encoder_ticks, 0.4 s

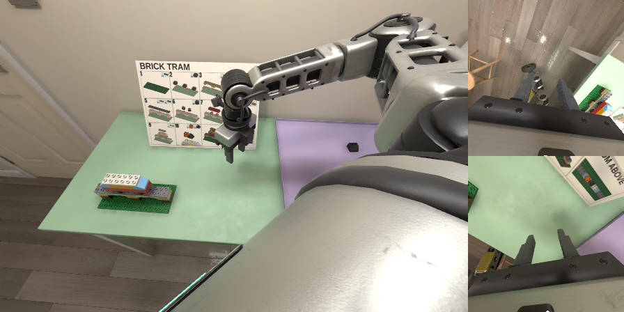R joints 83 64 -100 123 -103 77 48, 352 -244 126, 1 0 -100, 23 -97 0, 46. L joints 68 101 -64 128 96 -91 89, 279 400 246, 0 0 -100, 88 -48 0, 46. Torso joints 429. Base. Head -37 53. Camera 99 -45 534, 48 -37 -80, -60 -80 0
2987,2772,906,3448,881,2930,2593,46,2823,3203,1323,3508,3143,1013,3062,46,429,0,0,2048,1625,2648

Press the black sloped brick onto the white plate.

2948,2996,901,3474,862,2883,2522,46,2823,3202,1323,3508,3142,1013,3063,46,429,0,0,2048,1625,2648
